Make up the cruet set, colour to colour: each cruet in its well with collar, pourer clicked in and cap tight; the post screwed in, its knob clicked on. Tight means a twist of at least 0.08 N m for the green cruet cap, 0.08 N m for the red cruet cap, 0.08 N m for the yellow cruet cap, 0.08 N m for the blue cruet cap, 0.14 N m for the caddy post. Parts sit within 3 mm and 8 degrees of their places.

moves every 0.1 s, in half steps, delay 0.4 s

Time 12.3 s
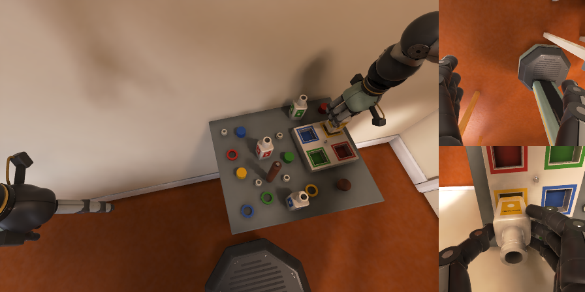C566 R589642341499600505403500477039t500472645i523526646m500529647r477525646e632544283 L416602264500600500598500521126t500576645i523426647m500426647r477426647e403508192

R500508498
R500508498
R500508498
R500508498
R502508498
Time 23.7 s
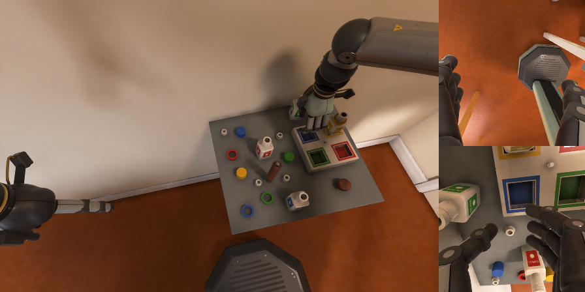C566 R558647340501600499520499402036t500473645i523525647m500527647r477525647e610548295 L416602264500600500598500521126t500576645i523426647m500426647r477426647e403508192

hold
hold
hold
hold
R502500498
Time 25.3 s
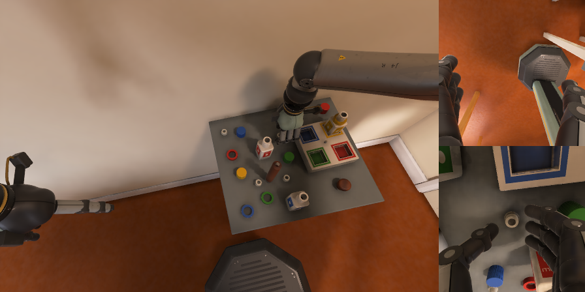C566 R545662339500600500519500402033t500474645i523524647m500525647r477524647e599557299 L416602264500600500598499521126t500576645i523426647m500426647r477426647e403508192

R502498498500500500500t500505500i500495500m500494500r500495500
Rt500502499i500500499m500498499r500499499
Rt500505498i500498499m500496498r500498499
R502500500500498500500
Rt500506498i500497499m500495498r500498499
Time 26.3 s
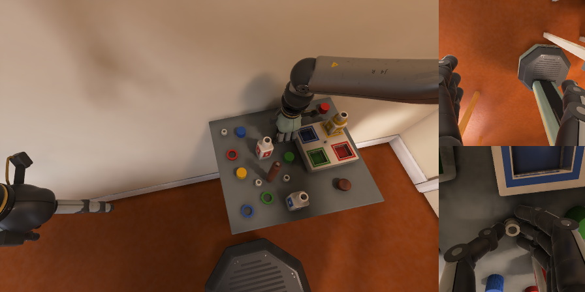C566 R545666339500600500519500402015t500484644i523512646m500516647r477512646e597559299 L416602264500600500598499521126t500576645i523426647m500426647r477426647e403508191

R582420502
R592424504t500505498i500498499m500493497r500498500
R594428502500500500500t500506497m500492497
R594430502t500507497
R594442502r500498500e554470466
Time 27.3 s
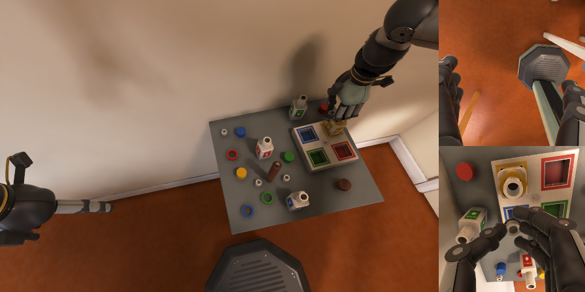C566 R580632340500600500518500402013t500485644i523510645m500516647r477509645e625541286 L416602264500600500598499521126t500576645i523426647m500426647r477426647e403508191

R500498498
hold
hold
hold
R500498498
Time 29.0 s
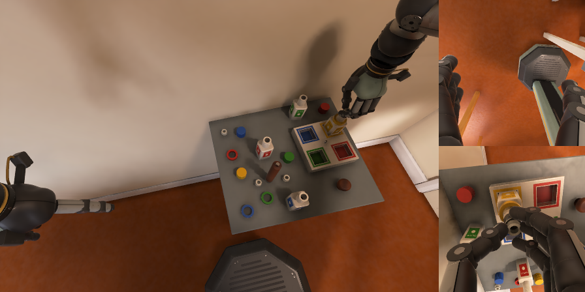C566 R589633342503600492518492402012t500487644i523506644m500517647r477505644e624540286 L416602264500600500598500521126t500576645i523426647m500426647r477426647e403508192

R500512500t500504499i500501501m500489497r500501501
R500512498i500501501r500502501
R502510496t500503499i500502501m500490497
R502516498t500502499r500502500
R502518498
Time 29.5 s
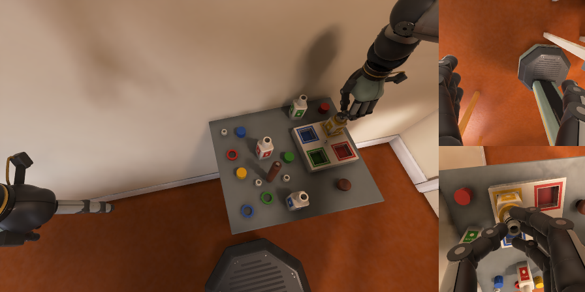C566 R589636342503600492518491402013t500487644i523506644m500517648r477505644e623540287 L416602264500600500598500521126t500576645i523426647m500426647r477426647e403508192

Rr500501500
Rt500502500m500491498
hold
Rt500505499m500492499
R502512498t500502499m500496499
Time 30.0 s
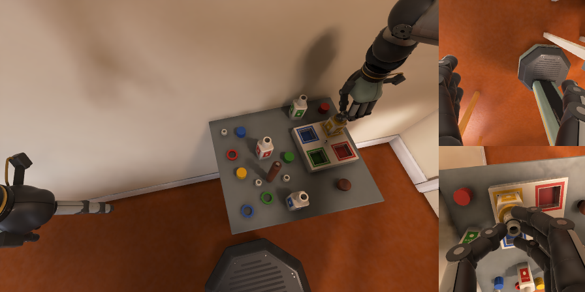C566 R589637342503600492518492402013t500486644i523508645m500517647r477508645e622540287 L416602264500600501598499521126t500576645i523426647m500426647r477426647e403508192

R502506498t500500499m500499500
R502502496t500499500i500501500m500500499r500501500
Rt500499500m500501500
Rt500498500i500502500r500502500
Ri500502500m500501500r500502500
R498490494t500493501i500506500m500505500r500506500
R491466493500496500500t500488501i500512501m500509500r500512501
R467456482500484500500m500507500r500512501
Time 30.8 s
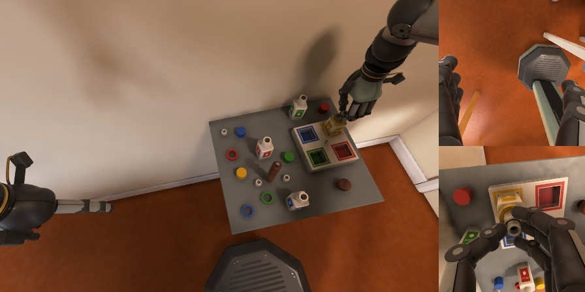C566 R589637342503600492518491402015t500486644i523509645m500518647r477508645e622540287 L416602264500600500598500521126t500576645i523426647m500426647r477426647e403508192

R431466465500468500500t500494501i500509501m500502500
R409480452502452500500t500499501
R398486451502440502500t500497500i500506500m500502500r500505500e458474509
R398488451502432502500t500494500i500508500m500506500r500508500
R402490450502428504500t500492500i500509500m500507500r500509500
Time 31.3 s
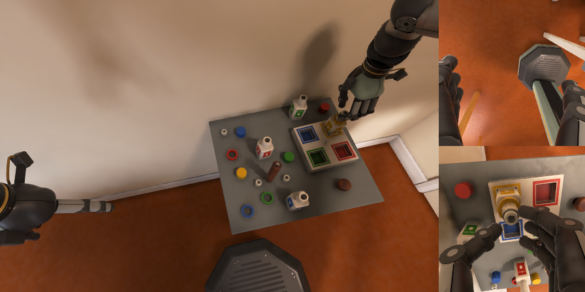C566 R585631340504600492523492403030t500477644i523518646m500525647r477518646e622537287 L416602264500600500598500521126t500576645i523426647m500426647r477426647e403508192

R406492450502426504500
R411492454502426504500
R411490454500426506500
R409490454500426506500e442480504
R407492452500426504500e434480502
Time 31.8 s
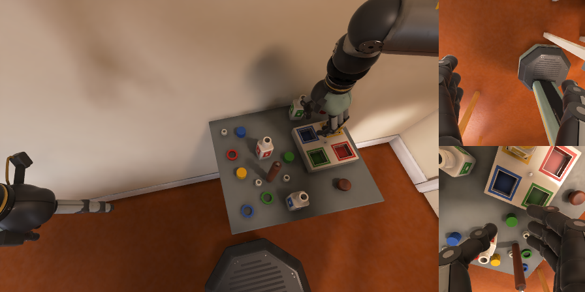C566 R559628328506600497572494430041t500471645i523528646m500529647r477528646e612531289 L415602264500600500598500521126t500576645i523426647m500426647r477426647e403508192

R404492450498428504500e428484503
R405504452498434504500e428494505
R409526456498442504500e424508507
R427558463498458504500
R452586475500474502500
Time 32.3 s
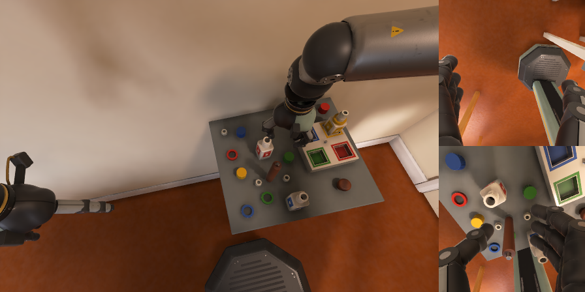C566 R534626316503600501600497493047t500467645i523532646m500532647r477531646e596526290 L416602264500600500598500521126t500576645i523426647m500426647r477426647e403508192

R471600484500486502500
R481600487500492502500
R487584491500494502500
R491564493
R496536496
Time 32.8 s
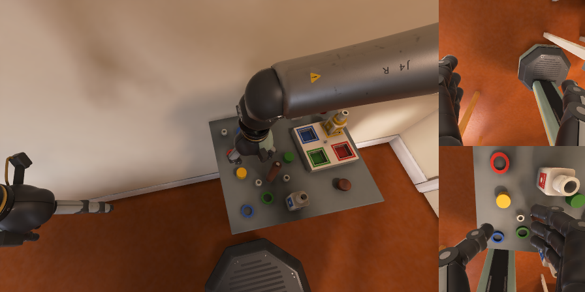C566 R512637306501600500592499539047t500467645i523532646m500532647r477531646e577530293 L415602264501600500598499521126t500576645i523426647m500426647r477426647e403508192

R502516498
hold
hold
hold
hold
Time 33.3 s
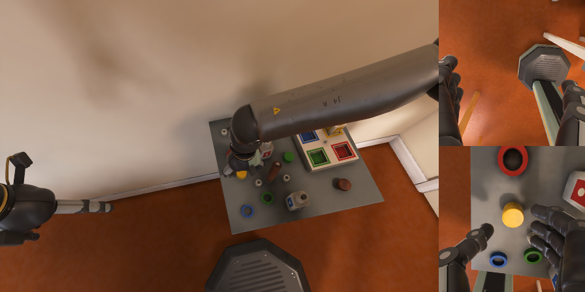C566 R508657303500600499590500544047t500467645i523532646m500532647r477531646e570543296 L415602264500600500598499521126t500576645i523426647m500426647r477426647e403508192

R500512500
R500528500t500502500i500499500m500498500r500499500
R500534498t500505500i500495500m500494500r500495500
R500528498t500509500i500492500m500491500r500492500
R502516500t500511500i500489500m500489500r500489500
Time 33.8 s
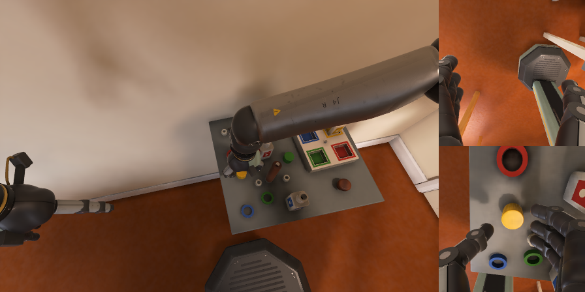C566 R508658304500600500590500544047t500467645i523532646m500532647r477531646e570544296 L415602264501600500598499521126t500576645i523426647m500426647r477426647e403508192

R504504500502498500500t500503500i500499500m500499500r500499500
Rt500505499i500498500m500497499r500498500
R502498498500502500500t500506497i500498499m500496498r500499499
R502500498500502500500t500508497i500496499r500496499
R502500498500498500500m500495499
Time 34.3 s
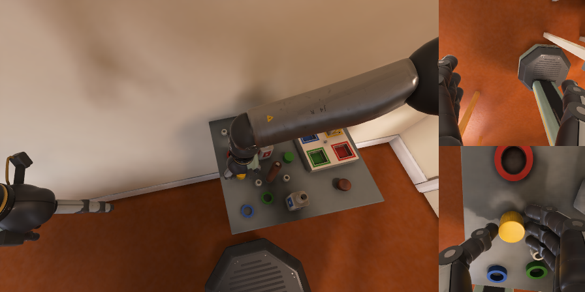C566 R507665304500600500590500544031t500475645i523524646m500523647r477523646e568549297 L415602264500600500598499521126t500576645i523426647m500426647r477426647e403508192

Ri500497500m500493499r500497500
R502494500500502500500t500505499
R504472500m500492498
R510446501t500505499m500491498r500499500
R525422508t500506499e532444492
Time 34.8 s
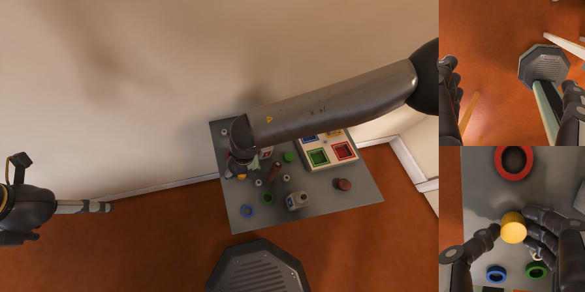C566 R507665304500600500590500544029t500478644i523521646m500525646r477521646e568549297 L415602264500600500598499521126t500576645i523426647m500426647r477426647e403508192

R539410515i500499500r500499500e547436489
R554406522500498500500m500491498e561438486
R566416526e569446483
R581432535500496500500e575458483
R591450540e577468483
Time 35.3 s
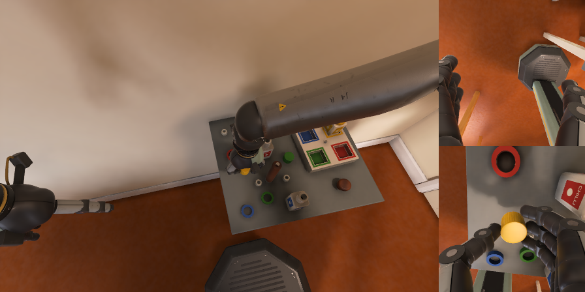C566 R510655305500600500590500544029t500478644i523519646m500525647r477519646e572541296 L415602264501600500598499521126t500576645i523426647m500426647r477426647e403508192

R599466543500496500500e577476481
R603478545500496500500i500499500m500489498r500499500e579500487
R605484547500494500500e581516489
R605484547e573514485
R605484547500496498500e569520485
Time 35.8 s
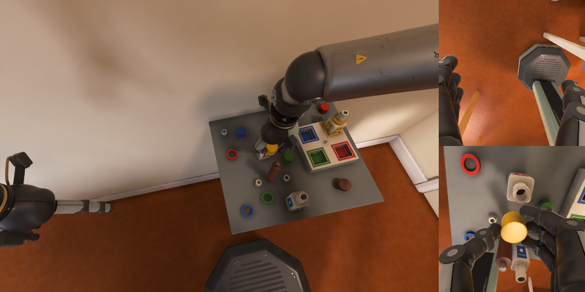C566 R531634315500600500589500546028t500479644i523519646m500525647r477519646e592527291 L415602264501600500598499521126t500576645i523426647m500426647r477426647e403508192

R605484545500494498500e561518484
R603484545
R601484545500496500500
R597486542500496500500
R589488538
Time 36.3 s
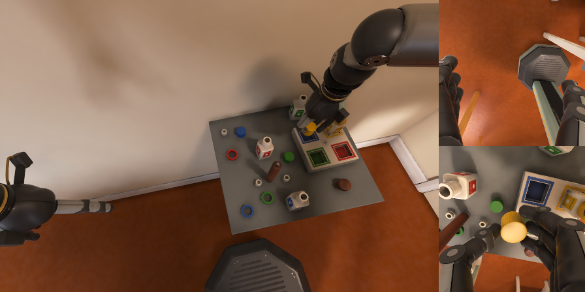C566 R559629328500600500587500550028t500478644i523518646m500524648r477518646e614529287 L416602264501600500598499521126t500576645i523426647m500426647r477426647e403508192

R566498530502498498500
R545508519
R523508509
hold
hold
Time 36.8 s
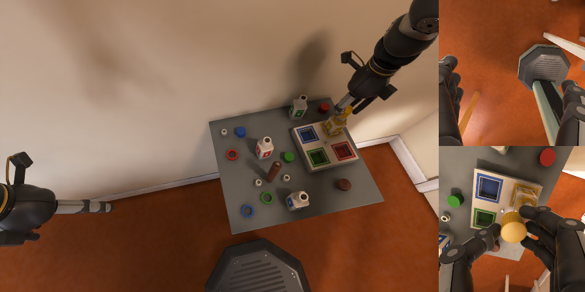C566 R585626339499600499585501553028t500478644i523518646m500524648r477518646e626531281 L416602264500600500598499521126t500576645i523426647m500426647r477426647e403508192

hold
hold
hold
R498502500
R498506500
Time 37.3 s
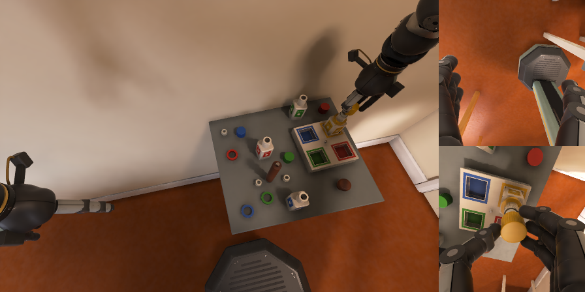C566 R589628341500600500585500553028t500478644i523518646m500524648r477518646e628532281 L416602264500600500598500521126t500576645i523426647m500426647r477426647e403508192

R498508500
R500508498
R500508498t500507499m500489497r500499500
R502508498
R502508498
R502510498
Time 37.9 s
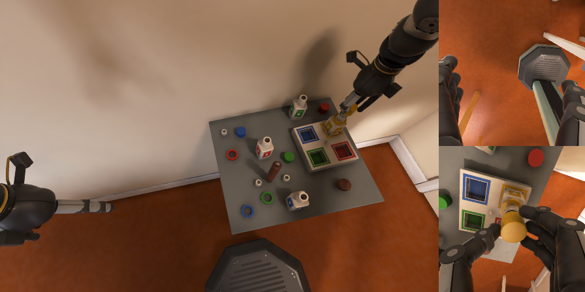C566 R588629341500600500585500553028t500478644i523518646m500524648r477518646e627533282 L416602264500600500598500521126t500576645i523426647m500426647r477426647e403508192

R500510498i500498500m500488496r500499500
R500508498
R500508498
R500508498
R502508498
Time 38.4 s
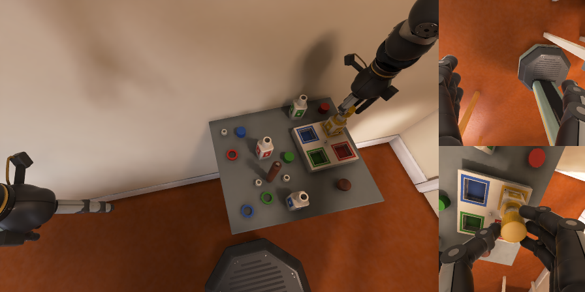C566 R588632341500600500585500553028t500478645i523518646m500524648r477517646e627534282 L416602264500600500598500521126t500576645i523426647m500426647r477426647e403508192

R502508498
hold
hold
R502500498500548500500
R502502500500596500500e500514506
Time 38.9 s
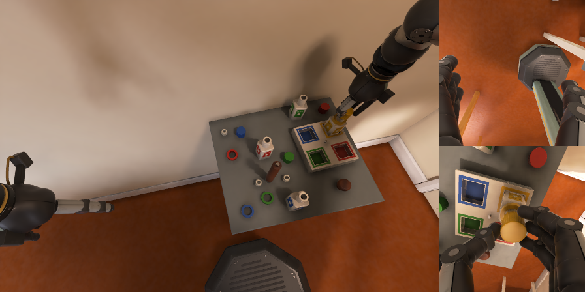C566 R588634341500600500585500553028t500478645i523516646m500524647r477516646e627536283 L416602264500600500598500521126t500576645i523426647m500426647r477426647e403508192

R502502500500612502500
R504500500498614502500
R504500500498612500500
R504502500498614500500
R502500498500614500500e502516504
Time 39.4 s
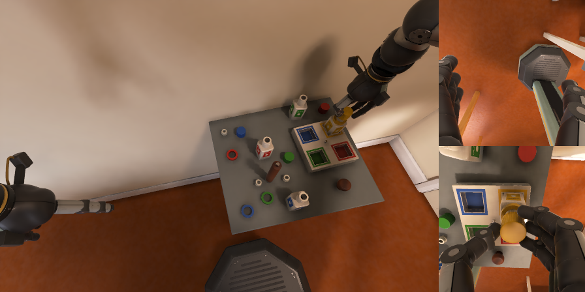C566 R588635342500600500598500521028t500478645i523516646m500524647r477516646e628537283 L416602264500600500598500521126t500576645i523426647m500426647r477426647e403508192

R504500498500614500500
R504500498500614500500
R504502498498616502500e498504502
R504500498498614502500
R502500496500614500500e498498500
